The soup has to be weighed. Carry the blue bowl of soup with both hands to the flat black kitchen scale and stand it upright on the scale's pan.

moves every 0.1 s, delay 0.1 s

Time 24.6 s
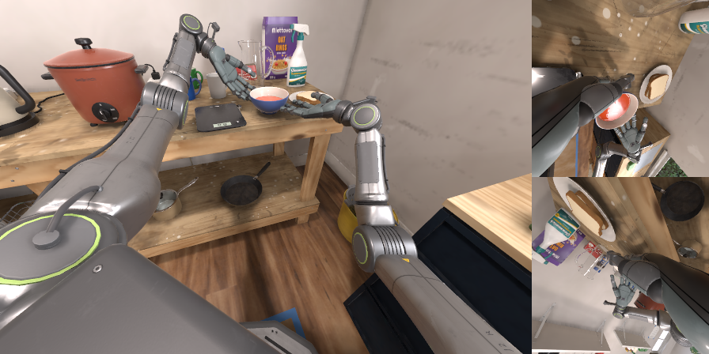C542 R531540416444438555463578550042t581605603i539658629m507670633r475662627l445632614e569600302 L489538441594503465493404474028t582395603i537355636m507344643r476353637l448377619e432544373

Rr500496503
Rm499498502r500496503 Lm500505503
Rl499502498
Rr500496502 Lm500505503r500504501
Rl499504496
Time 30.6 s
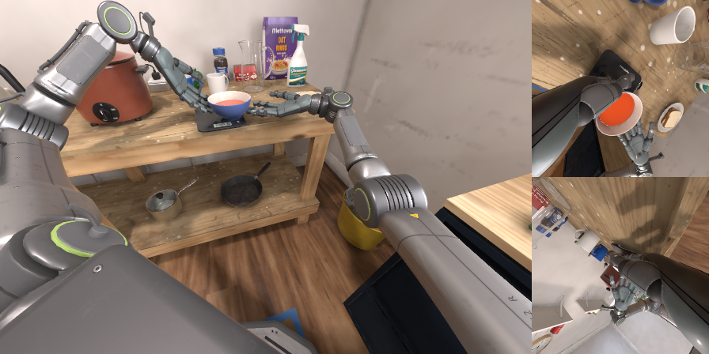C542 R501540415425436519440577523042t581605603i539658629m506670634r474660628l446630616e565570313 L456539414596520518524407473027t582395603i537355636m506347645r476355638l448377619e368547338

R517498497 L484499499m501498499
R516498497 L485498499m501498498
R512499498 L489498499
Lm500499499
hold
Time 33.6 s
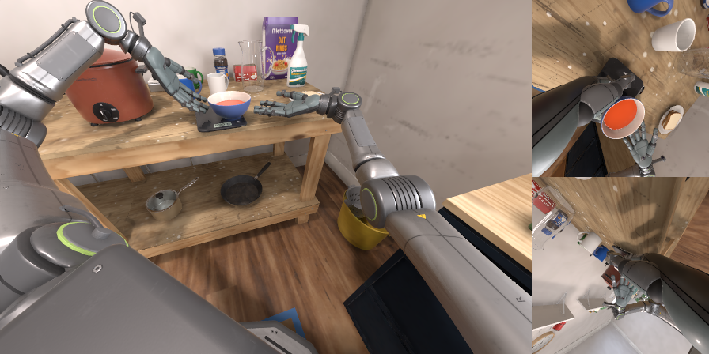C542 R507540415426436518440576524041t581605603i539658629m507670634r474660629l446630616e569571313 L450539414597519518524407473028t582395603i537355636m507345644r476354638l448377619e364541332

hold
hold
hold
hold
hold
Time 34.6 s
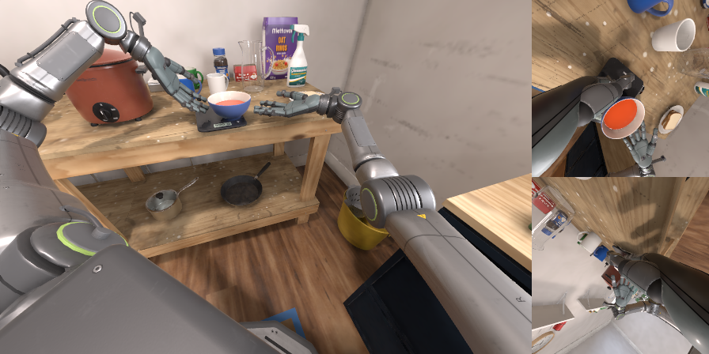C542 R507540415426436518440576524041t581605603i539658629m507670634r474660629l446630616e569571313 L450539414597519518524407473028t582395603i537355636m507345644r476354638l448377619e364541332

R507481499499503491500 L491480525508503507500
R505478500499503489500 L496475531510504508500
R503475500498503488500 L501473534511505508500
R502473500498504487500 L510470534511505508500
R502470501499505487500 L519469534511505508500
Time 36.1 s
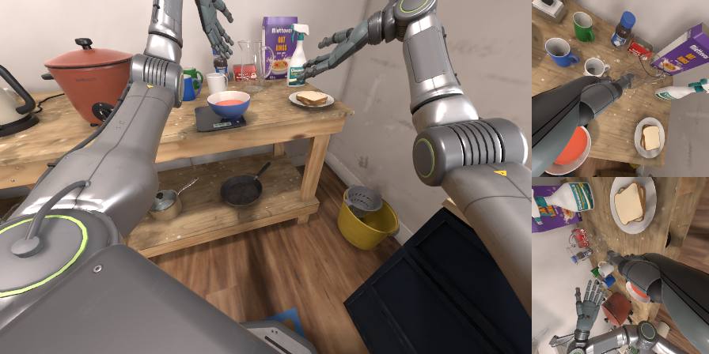C542 R533508418408477532493590543041t581605603i539658629m507670634r474660629l446630616e584541314 L480508453582555516552440439028t582395603i537355636m507345644r476354638l448377619e438527372

R554474494511505489500 L567498500506492523500
R554474495511506489500 L566503495508492523500
R553474495511507489500 L565507491509492522500
R553474495511508489500 L562511487511493521500
R550475495510508490500 L558514484513494519500
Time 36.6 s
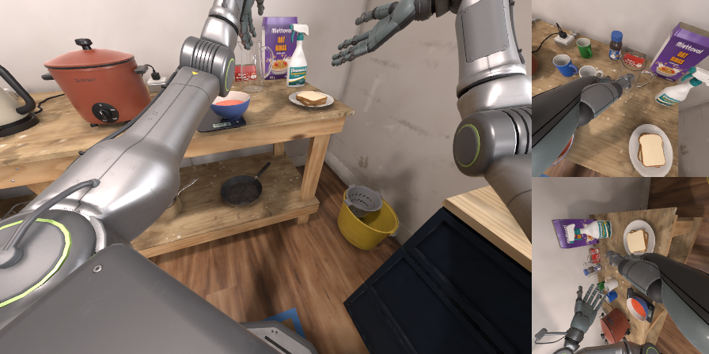C542 R556499417408487536511581557041t581605603i539658629m507670634r474660629l446630616e595533310 L506509455557577529574467441028t582395603i537355636m507345644r476354638l448377619e470521369

R544478495509507491500 L552518481515495518500
R535483495507506493500 L544522478517497516500
R525488496506505495500 L535527474518499516500
R516492497 L526533469517500515500
R508496498502502499500 L516538464516501514500
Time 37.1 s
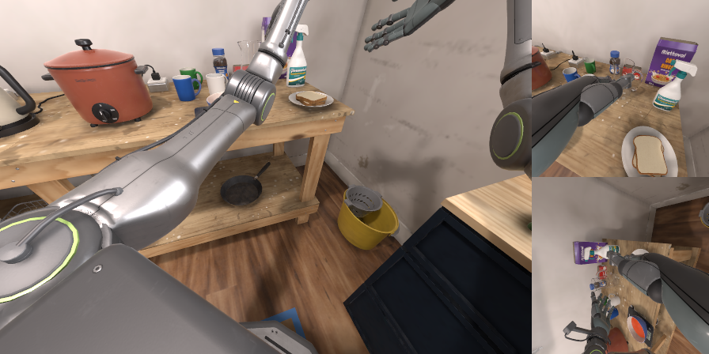C542 R571491417411493544527571565041t581605603i539658629m507670634r474660629l446630616e600528308 L524517450534580549582501443028t582395603i537355636m507345644r476354638l448377619e489539366

L508541458514501514500
R500498497 L500544454511501515500
L496545451507500516500
L493546450502500517500
L492546450499499518500
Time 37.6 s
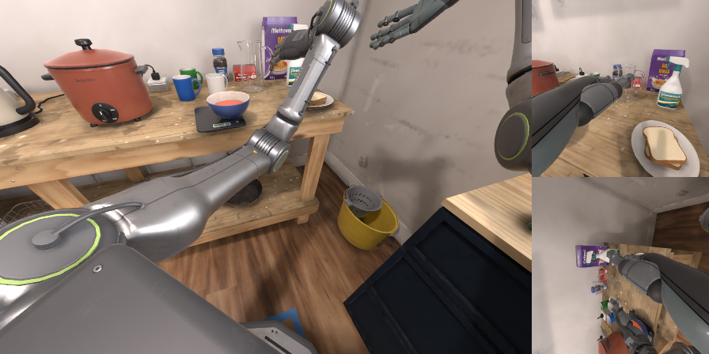C542 R573490417411493546528570566041t581605603i539658629m507670634r474660629l446630616e601528307 L526536431515574565577532445028t582395603i537355636m507345644r476354638l448377619e501579355

L491546451496498519500
L490547453493497520500
L488548455492497520500
L486549457491497519500
L481549460490497519500
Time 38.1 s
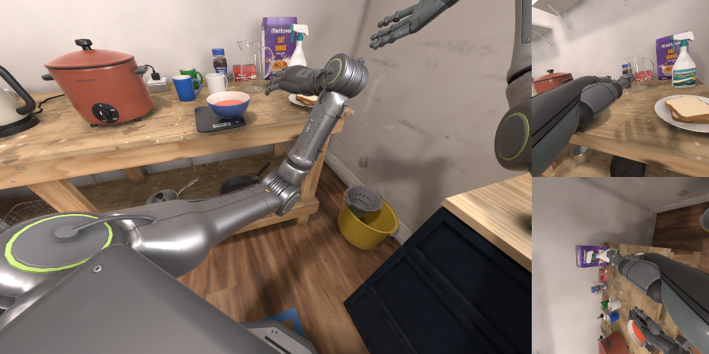C542 R573490417411493546528570566041t581605603i539658629m507670634r474660629l446630616e601528307 L522554413495579561569547445028t582395603i537355636m507345644r476354638l448377619e508598340

L474548465490497519500
L465545470490497520500
L459539477492496519500
L459529484493496516500
L463519491496497512500
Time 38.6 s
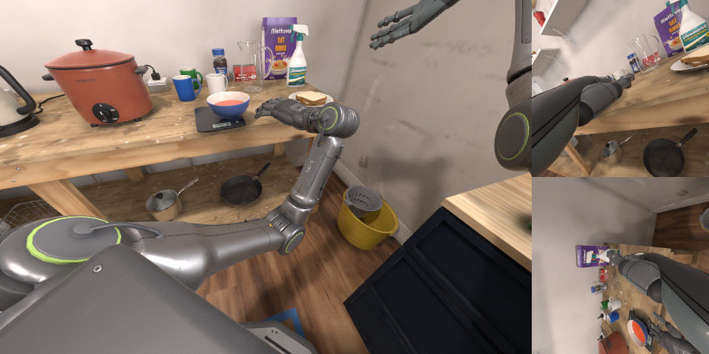C542 R573490417411493546528570566041t581605603i539658629m507670634r474660629l446630616e600528307 L510574398470581550557557441028t582396603i537355636m507345644r476354638l448377619e509617322

L471510499497498508500
L477504505499499504500
L483500507
L486499507
L488499506
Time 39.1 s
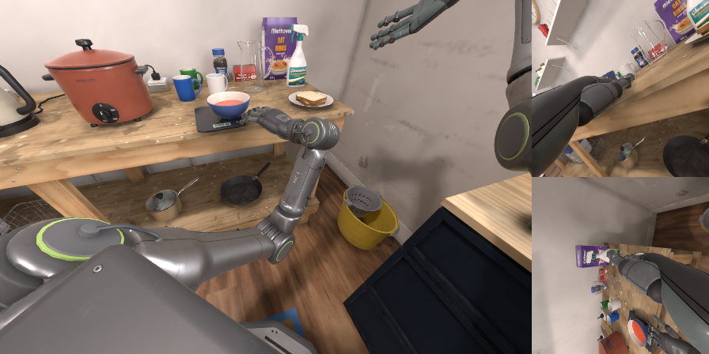C542 R576490417411493545528570566041t581605603i539658629m507670634r474660629l446630616e604528307 L500579396460579545552561440028t582396603i537355636m507345644r476354638l448377619e505623320

L490499505
L491499503
L493499502
Lm499498499
hold
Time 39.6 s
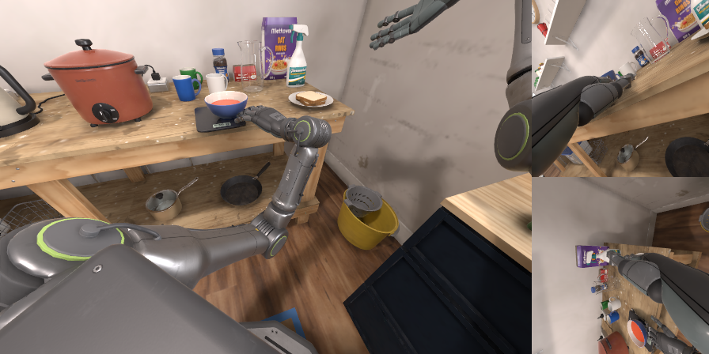C542 R576490417411493545528570566041t581605603i539658629m507670634r474660629l446630616e604528307 L496579398459579545552561440027t582396603i537355636m507346645r476354638l448377619e501624324

hold
Lm499498499
hold
Lm498497498
R498500499
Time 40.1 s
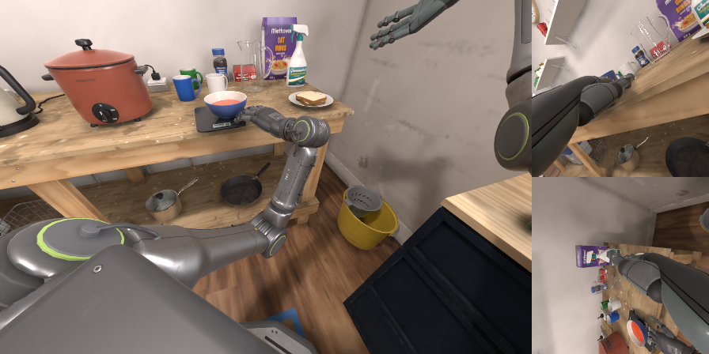C542 R576490417411493545528570566041t581605603i539658629m507670634r474660629l446630616e604528307 L495579398459579545552561440027t582396603i537355636m507346645r476354638l448377619e501624324

hold
hold
hold
Lm499497498
hold
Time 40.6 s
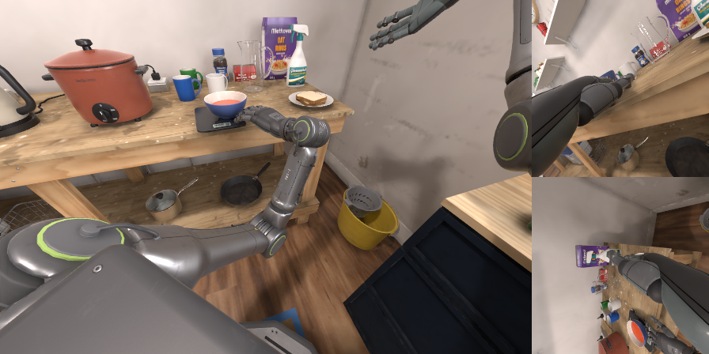C542 R576490417411493545528570566041t581605603i539658629m507670634r474660629l446630616e603528307 L495579398460579545552561440027t582396603i537355636m506346644r476354638l448377619e501624324

Lm499496498
hold
hold
Lm500497499
hold
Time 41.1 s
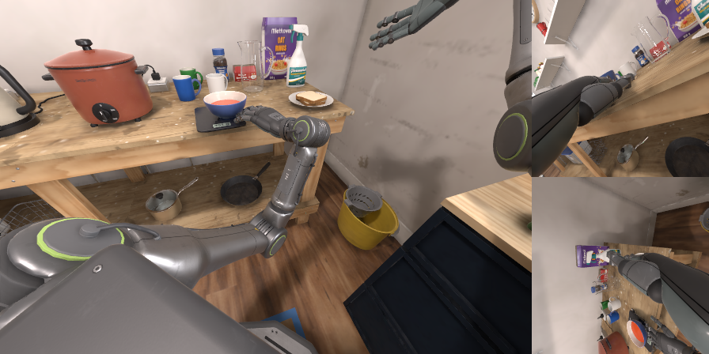C542 R576490417411493545528570566041t581605603i539658629m507670634r474660629l446630616e603528307 L495579398460580545552561440028t582396603i537355636m506345644r476354638l448377619e501624324

hold
hold
hold
hold
Lm500498498
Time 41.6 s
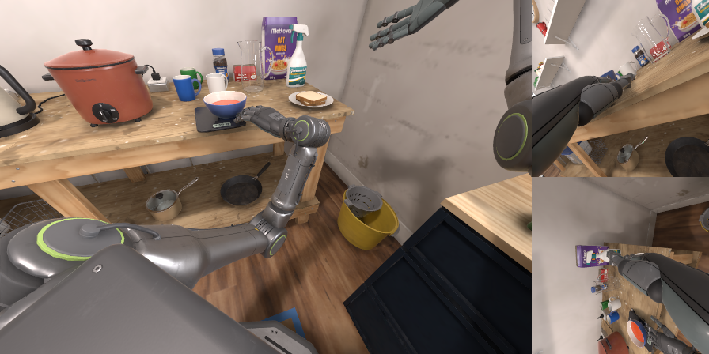C542 R576490417411493545528570566041t581605603i539658629m507670634r474660629l446630616e603528307 L495579398460580545552561440028t582396603i537355636m506345644r476354638l448377619e501624324

hold
hold
Lm500498498
hold
hold
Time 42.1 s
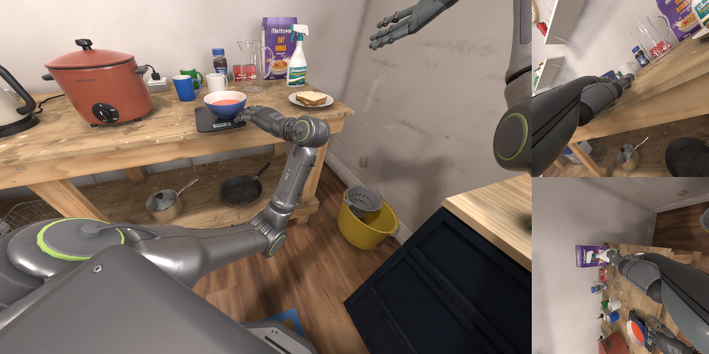C542 R576490417411493545528570566041t581605603i539658629m507670634r474660629l446630616e603528307 L495579398460580545552561440028t582396603i537355636m507345644r476354638l448377619e501624324

hold
hold
Lm500498499
hold
Lm500498500
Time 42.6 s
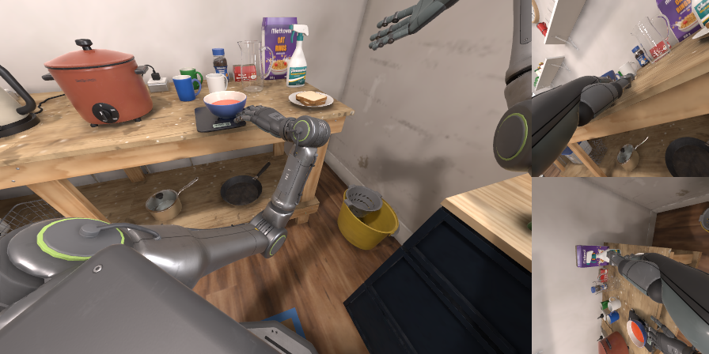C542 R576490417411493545528570566041t581605603i539658629m507670634r474660629l446630616e603528307 L495579398460580545552561440028t582396603i537355636m507345643r476354638l448377619e501624324

hold
hold
L497499501
L494499503
L489499505m499498499
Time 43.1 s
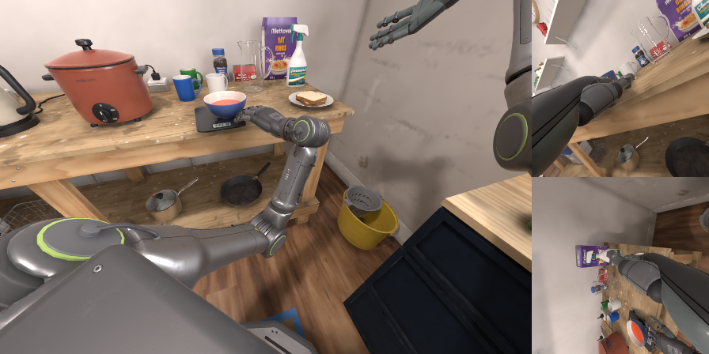C542 R576490417411493545528570566041t581605603i539658629m507670634r474660629l446630616e603528307 L495579399460579545552561440028t582396603i537355636m507345644r476354638l448377619e500624325

L485499507
L483499509m498499499
L482499510
L483499509
L484498508
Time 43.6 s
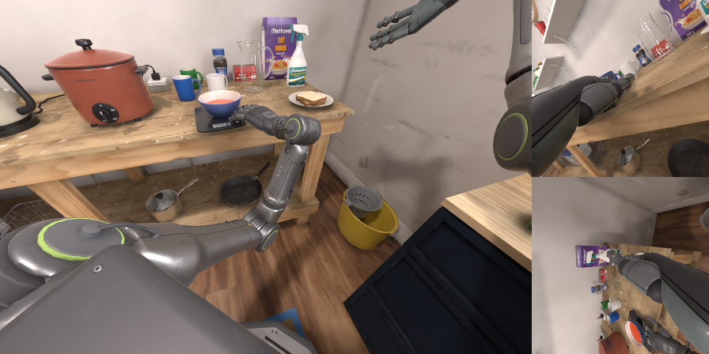C542 R576490417411493545528570566041t581605603i539658629m507670634r474660629l446630616e603528307 L489579402459579545552561440028t582396603i537355636m506345644r476354638l448377619e492624330

L488498506
L491498504
Lr500499499
hold
L499499499
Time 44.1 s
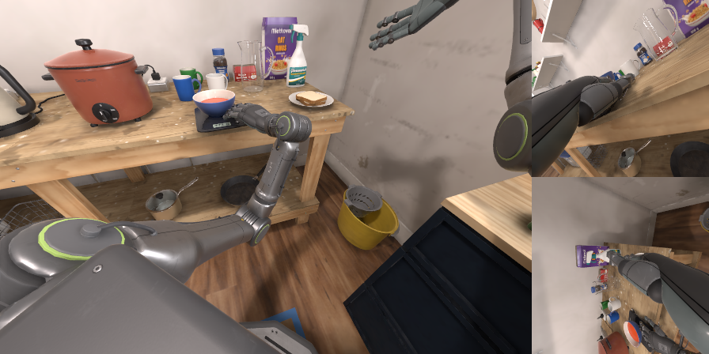C542 R576490417411493545528570566041t581605603i539658629m507670634r474660629l446630616e604528307 L485579405460580545552561440028t582396603i537355636m506345644r476355638l448377619e488624333

Lm500499499
hold
Lr500498499
hold
hold
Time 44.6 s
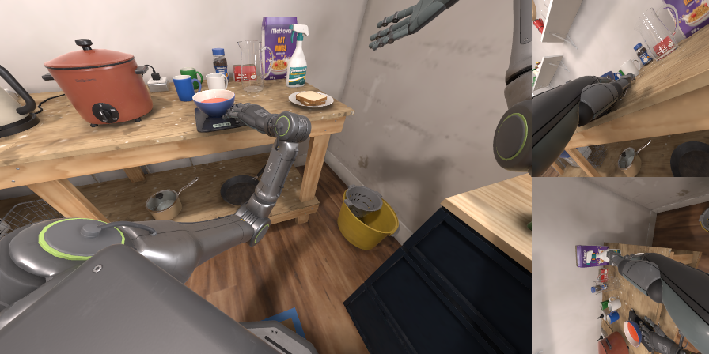C542 R576490417411493545528570566041t581605603i539658629m507670634r474660629l446630616e604528307 L485579405460579545552561440028t582396603i537355636m506345644r477355638l448377619e488624333

Lm500499500
hold
hold
hold
hold
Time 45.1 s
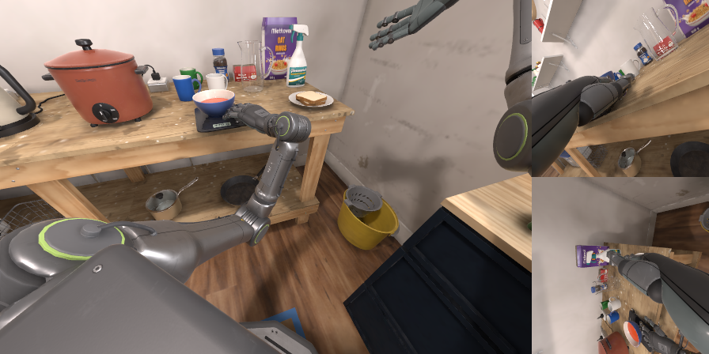C542 R576490417411493545528570566041t581605603i539658629m507670634r474660629l446630616e604528307 L485579405460579545552561440028t582396603i537355636m507344644r477354638l448377619e488624333

hold
hold
Lr499498498
Lm499500500
Lm500501500
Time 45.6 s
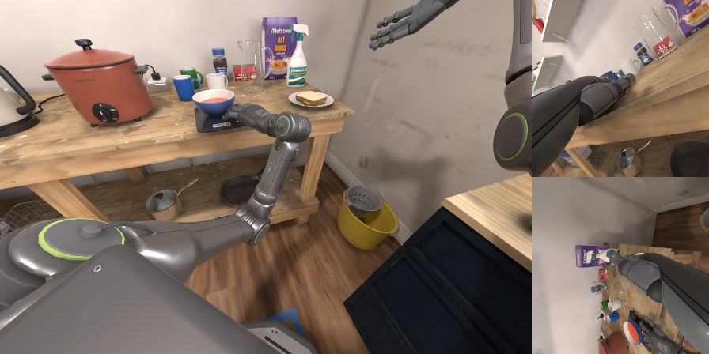C542 R576490417411493545528570566041t581605603i539658629m507670634r474660629l446630616e604528307 L485579405460579545552561440028t582396603i537355636m507344644r476355637l448377619e488624333

hold
hold
hold
Lr500497499
hold
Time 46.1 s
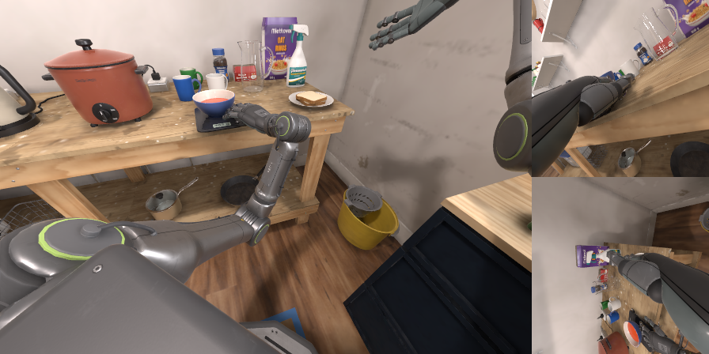C542 R576490417411493545528570566041t581605603i539658629m507670634r474660629l446630616e604528307 L485579405460579545552561440027t582396603i537355636m506345644r476355637l448377619e488624333

hold
Lr499497499
hold
hold
Lr500498499
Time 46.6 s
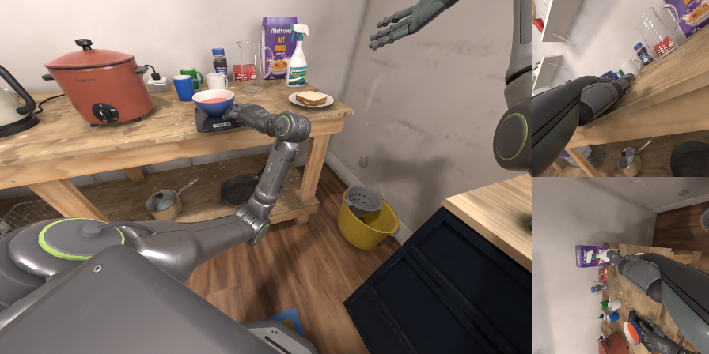C542 R576490417411493545528570566041t581605603i539658629m507670634r474660629l446630616e604528307 L485579405460580545552561440027t582396603i537355636m506345644r476354638l448377619e488624333

hold
hold
hold
hold
Lr500498498
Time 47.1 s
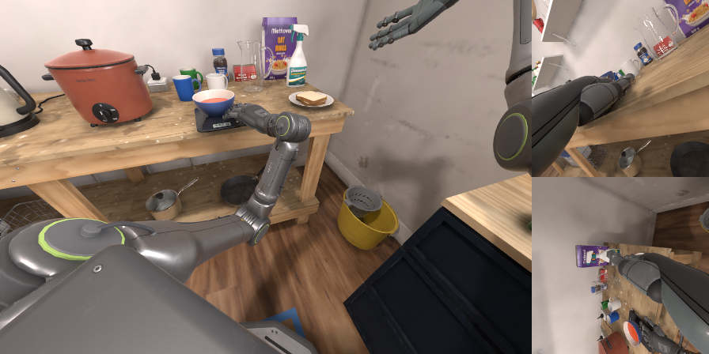C542 R576490417411493545528570566041t581605603i539658629m507670634r474660629l446630616e604528307 L485579405460580545552561440027t582396603i537355636m506345644r476354638l448377619e488624333

hold
hold
hold
hold
hold
